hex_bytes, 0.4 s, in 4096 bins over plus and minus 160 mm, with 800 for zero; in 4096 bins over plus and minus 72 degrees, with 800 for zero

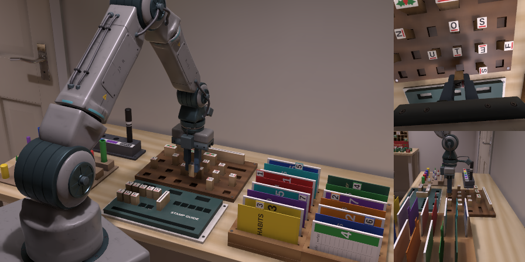R -8 655 1202, 0 100 0, 90 0 -43, 17. Base. Camera 1532, 0 41 91, 100 -1 0

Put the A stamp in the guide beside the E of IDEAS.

4B56A6766801806BE5E8D800800800
